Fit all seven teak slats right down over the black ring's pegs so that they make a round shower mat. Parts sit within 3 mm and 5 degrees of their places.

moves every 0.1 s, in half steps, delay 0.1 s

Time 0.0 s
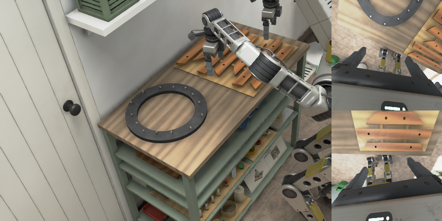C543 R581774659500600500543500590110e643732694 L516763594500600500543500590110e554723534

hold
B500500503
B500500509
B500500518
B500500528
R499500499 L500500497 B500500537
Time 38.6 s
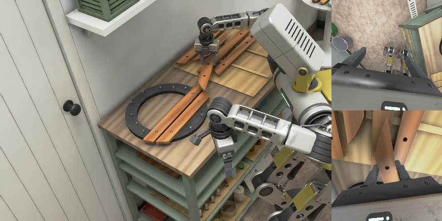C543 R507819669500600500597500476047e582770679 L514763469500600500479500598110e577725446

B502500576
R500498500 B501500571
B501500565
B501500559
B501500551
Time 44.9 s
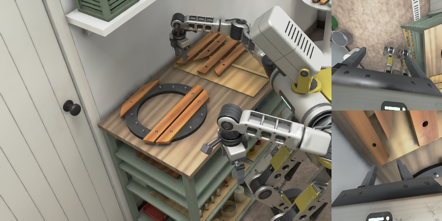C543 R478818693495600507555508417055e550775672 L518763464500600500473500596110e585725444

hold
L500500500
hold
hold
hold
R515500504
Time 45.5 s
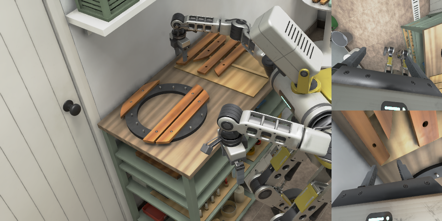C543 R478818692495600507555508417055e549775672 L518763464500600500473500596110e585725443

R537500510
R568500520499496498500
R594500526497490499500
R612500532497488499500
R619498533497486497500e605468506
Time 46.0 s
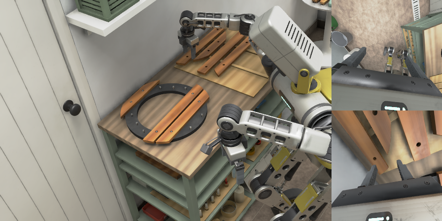C543 R491818696496600507558508419055e563770675 L518763464500600500473500596110e585725443

R621500532496484495500e600476498
R621500532494484496500e594482491
R619500533497484497500e592490486
R619500533497484497500
R622500534496484495500
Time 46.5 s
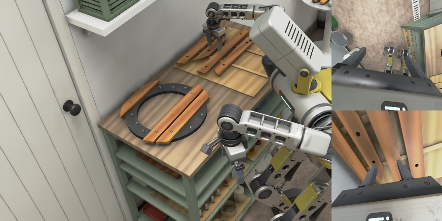C543 R524818705497600503569504428055e591764674 L518763464500600500473500596110e585725443

R619502533496486495500
R609514529498490496500e563504475
R593526527499492498500e553512477
R560532517e531512486
R527532508e510512498
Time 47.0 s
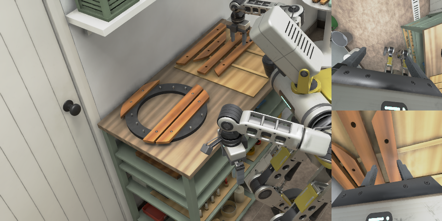C543 R554821713499600500577501437055e610764668 L518763464500600500473500596110e585725443

R508520503
R501506502
hold
hold
hold
R497508499
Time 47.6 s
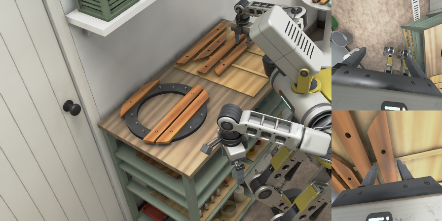C543 R558826714500600500578500437055e612765667 L518763464500600500473500596110e585725443

R497516499499500498500
R500518500
R500512500
hold
hold
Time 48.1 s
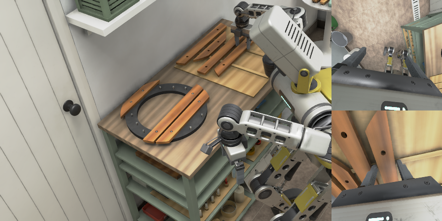C543 R557829714501600500578499437055e611766667 L518763464500600500473500596110e585725443

R500500500500500500460
R500500500500500500460
R500500500500500500460
R500500500500500500490
R500500500500500500490
R500500500500500500490
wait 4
R500484500
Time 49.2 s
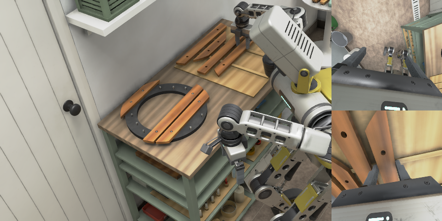C543 R557829714501600500578499437047e611766667 L518763464500600500473500596110e585725443

R495466498
R475454483
R449452468
R421466449e469492514
R400486437e454500520
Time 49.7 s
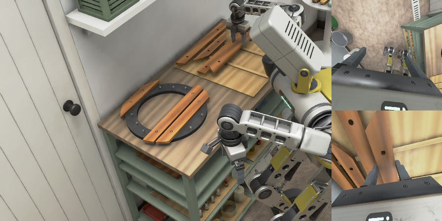C543 R550819710501600500577500437047e609762668 L518763464500600500473500596110e585725443

R392496434499498503500e442500523
R392498432e436506524
R393500431e427512523
R392500432500498500500
R392500432
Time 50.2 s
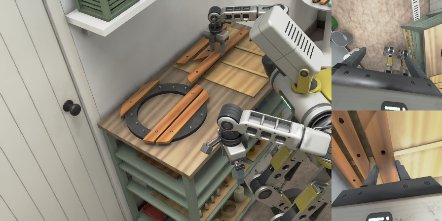C543 R521819691500600500578500437047e593763674 L518763464500600500473500596110e585725443

R392500432
R392498432499498503500
R392498432
R392500434
R392500432
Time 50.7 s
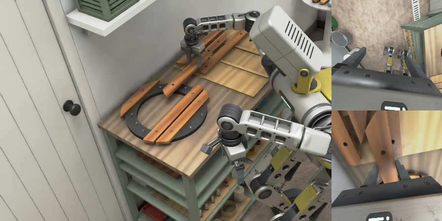C543 R491819672500600500579500439047e566769676 L518763464500600500473500596110e585725443

R392498432499498503500
R392498432e387534451
R392500432501498502500e389524437
R393500431501498502500e391512426
R397506434
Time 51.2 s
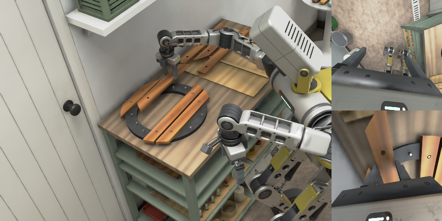C543 R462819654500600500579500439047e535779664 L518763464500600500473500596110e585725443

R406512441
R435520461501498502500
R465524480
R488516497
hold
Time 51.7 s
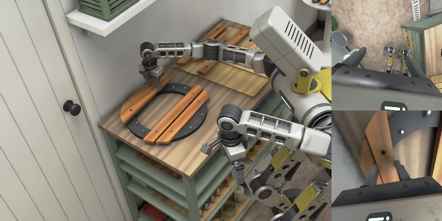C543 R444823643500600501580500440047e515780645 L518763464500600500473500596110e585725443

R500500500
R500500500498500501500
hold
R501504502
R499510503498500501500
R498512501
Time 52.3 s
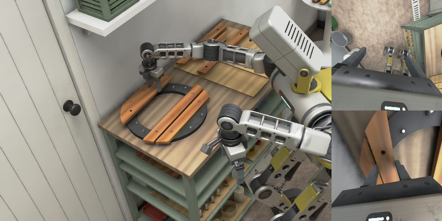C543 R444824643500600500580500440047e515780645 L518763464500600500473500596110e585725443

R497512499
R500510500
R500508500500500500510
R500504500500500500508
hold
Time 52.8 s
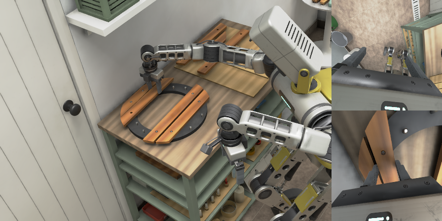C543 R444827643500600500580500440055e515781645 L518763464500600500473500596110e585725443

hold
hold
hold
R503484503
R510466507
R535458524
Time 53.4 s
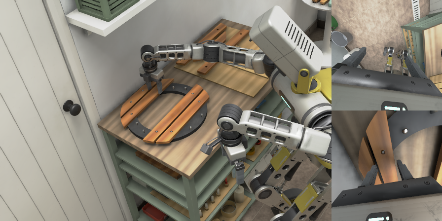C543 R444826643500600500580500440055e516781645 L518763464500600500473500596110e585725443

R565462544
R589478564
R601492571499502498500
R606498573
R609498574
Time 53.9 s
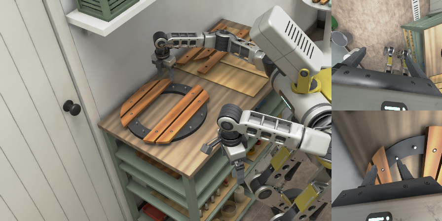C543 R462819656500600500580500440055e532779662 L518763464500600500473500596110e585725443

R609500574499502498500
R609500574
R607500575
R606500573500502500500e609462515
R606500573e599472507
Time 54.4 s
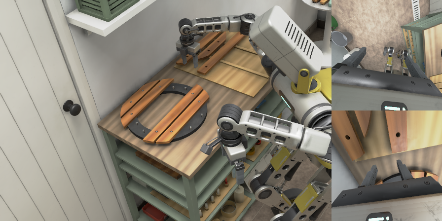C543 R491818676500600500579500439055e563769675 L518763464500600500473500596110e585725443

R606502573499502498500
R600512570
R586524561
R554532539
R526534519
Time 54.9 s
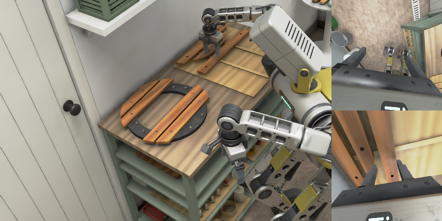C543 R518821695500600499578499438055e587762675 L518763464500600500473500596110e585725443

R507522506
hold
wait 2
R500500500
R500504500
R501512497501502502500
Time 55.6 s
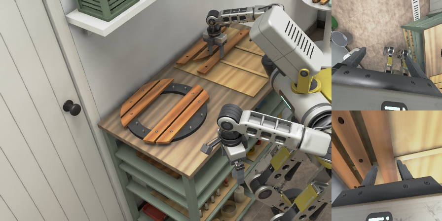C543 R522826697501600500578499438055e589762674 L518763464500600500473500596110e585725443

R498516496e503508501
R499512498
R500508500
hold
hold
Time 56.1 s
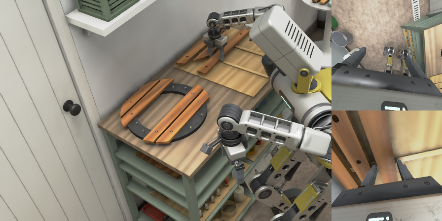C543 R522829697500600500578500437055e590763675 L518763464500600500473500596110e585725443

R500500500500500500460
R500500500500500500460
R500500500500500500460
R500500500500500500490
R500500500500500500490
R500500500500500500490
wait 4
R500482500
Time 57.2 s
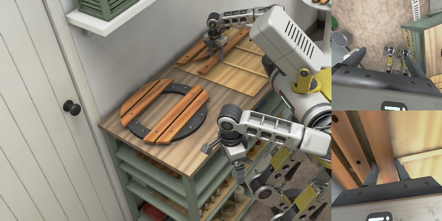C543 R522829697500600500578500437047e590763675 L518763464500600500473500596110e585725443

R496464495
R480452474
R460452448
R439468420
R424488402e440516509
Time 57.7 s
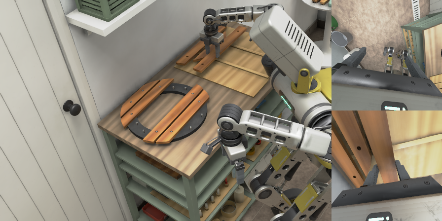C543 R516819689500600500577500437047e588762675 L518763464500600500473500596110e585725443

R419498396500498500500e427526508
R419498396e417530504
R419498396500498500500
R419500394
R421500395500498500500
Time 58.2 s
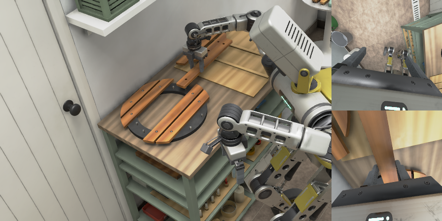C543 R494818661500600500578500438047e567768676 L518763464500600500473500596110e585725443

R421500395
R419500396500498500500
R419498396500498500500
R419498396
R419498394501498502500
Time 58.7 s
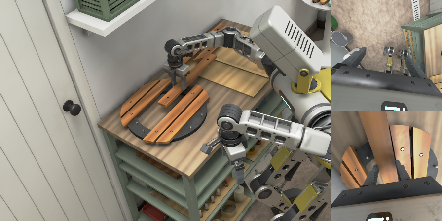C543 R472818632501600500579499439047e537779666 L518763464500600500473500596110e585725443

R420500393
R421500395500496500500
R423506398
R429512409
R450520437
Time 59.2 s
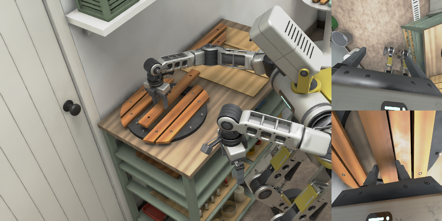C543 R451819604501600500580499440047e513783640 L518763464500600500473500596110e585725443

R472524466
R489518490
hold
R501500502
hold
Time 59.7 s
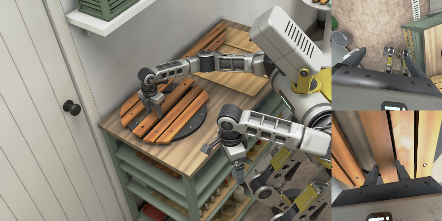C543 R445823597500600500580500440047e508783630 L518763464500600500473500596110e585725443

R500500500502500499500
R501504502
R499510503502500499500
R499514503
R500512500
R500510500
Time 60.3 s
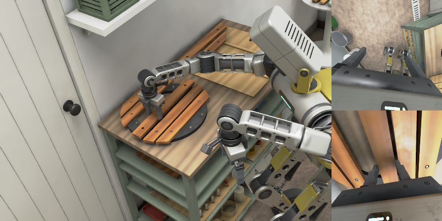C543 R445826597500600500580500440047e508784630 L518763464500600500473500596110e585725443

R500508500500500500510
R500504500500500500508
hold
hold
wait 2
R502482504
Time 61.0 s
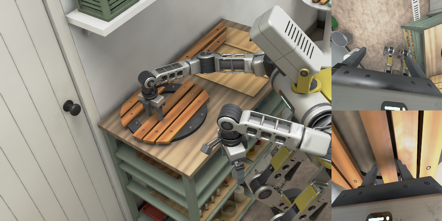C543 R445827597500600500580500440055e508785630 L518763464500600500473500596110e585725443

R507464512
R525456542
R546462574
R559478601
R567494613499502498500
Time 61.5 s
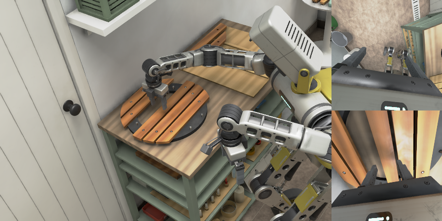C543 R452819609500600500580500440055e512782639 L518763464500600500473500596110e585725443

R570500615
R570500616
R571500617502502499500
R571500617
R570500616
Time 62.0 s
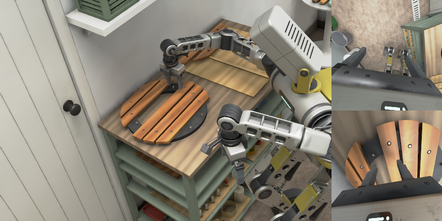C543 R471818640500600501579500439055e534780663 L518763464500600500473500596110e585725443

R568500616
R568500616
R571500617500502500500
R571500617e580472517
R570498616500502500500
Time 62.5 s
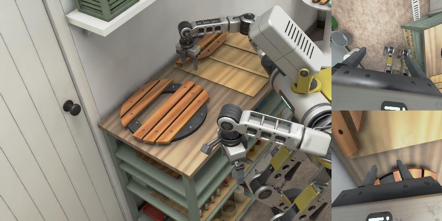C543 R490818672500600501579500438055e560770675 L518763464500600500473500596110e585725443

R568500616
R571500617
R570500616500502500500
R570502616
R565512609
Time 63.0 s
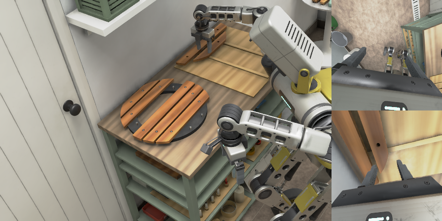C543 R509818704500600500578500437055e575765676 L518763464500600500473500596110e585725443

R558522597e499512503
R537532565
R518534531
R504522509
hold
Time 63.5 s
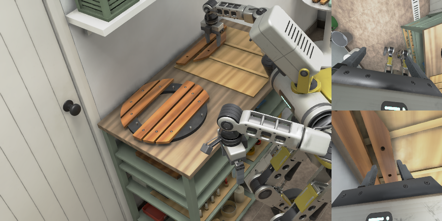C543 R520825722500600500578500437055e576767676 L518763464500600500473500596110e585725443

hold
R500500500
R500502500
R499510498
R498516496499500498500
R499516498
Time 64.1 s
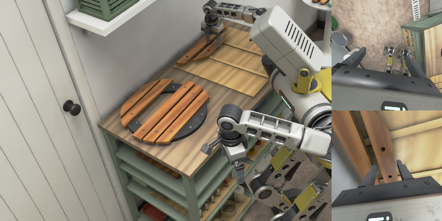C543 R520826722500600501578500437055e576767676 L518763464500600500473500596110e585725443

R500512500
R500506500
hold
hold
R500500500500500500460
R500500500500500500460
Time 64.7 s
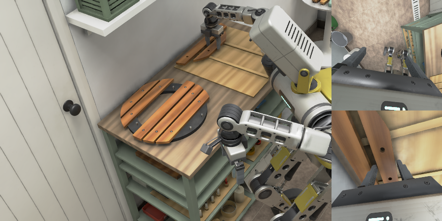C543 R520829722501600500578499437055e575767676 L518763464500600500473500596110e585725443

R500500500500500500460
R500500500500500500490
R500500500500500500490
R500500500500500500490
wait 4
R499482498
R499464492
R494454467
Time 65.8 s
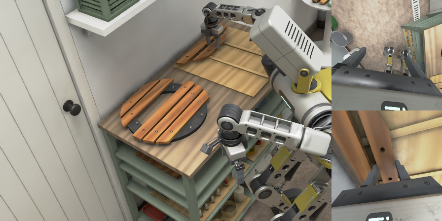C543 R520828722501600500578499437047e575767676 L518763464500600500473500596110e585725443

R488454438
R478468405
R472486381e531490495
R472496372498498501500e519498498
R472500370e506500499
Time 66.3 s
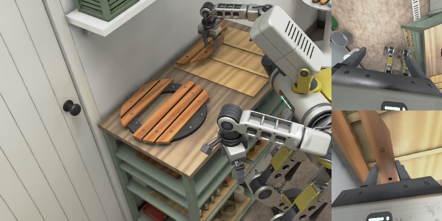C543 R516819702501600501578500437047e582763675 L518763464500600500473500596110e585725443

R472500370e492502501
R471500369498498501500e479506503
R471500369e467512504
R471500369
R470500371
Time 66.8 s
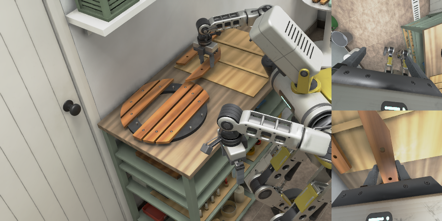C543 R508819667500600501579500438047e580764676 L518763464500600500473500596110e585725443

R472502370498498501500
R472500370
R472500370
R472500370
R472500370500498500500
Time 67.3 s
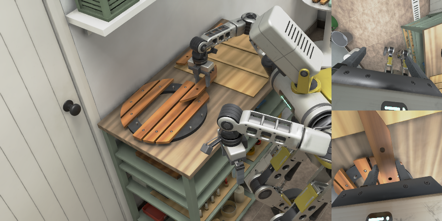C543 R500819632500600500579500439047e558771674 L518763464500600500473500596110e585725443

R470500371
R471500373498498501500e390536433
R472506377
R477512388
R484522420
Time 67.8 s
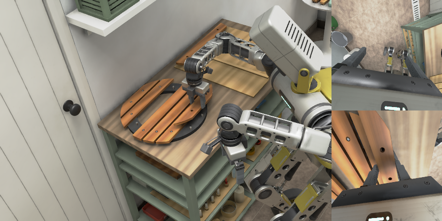C543 R493819597500600500580500440047e528783658 L518763464500600500473500596110e585725443

R490524458
R498518486
hold
R500500500
hold
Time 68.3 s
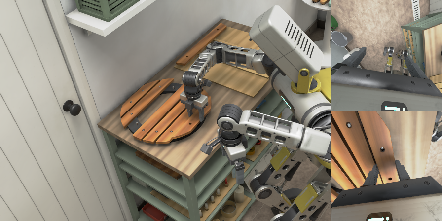C543 R491824586500600500580500440047e520787649 L518763464500600500473500596110e585725443

hold
R498500501
R497502503502500499500
R497506503
R498508501
R500510500
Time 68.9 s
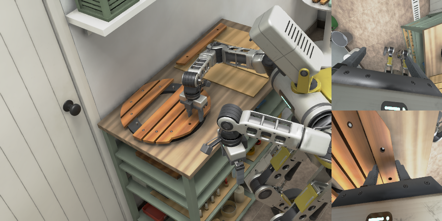C543 R490825586500600501580500440047e520787649 L518763464500600500473500596110e585725443

R500512500
R500510500
R500510500500500500510
R500508500500500500508
hold
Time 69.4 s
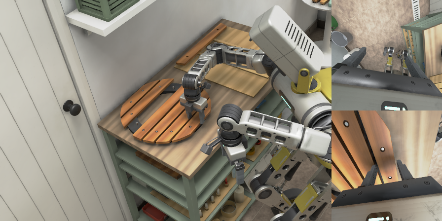C543 R490827586501600501580500440057e520788649 L518763464500600500473500596110e585725443

R500500500
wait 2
R500482504
R501466513
R503458542
R505464576
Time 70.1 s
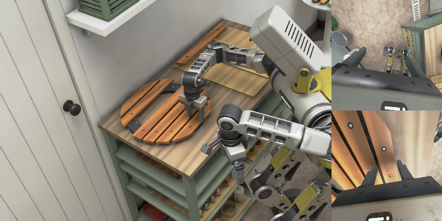C543 R490824587500600501580500440055e521786650 L518763464500600500473500596110e585725443

R507476606
R508492623
R509498629500502500500
R509500629
R509500629
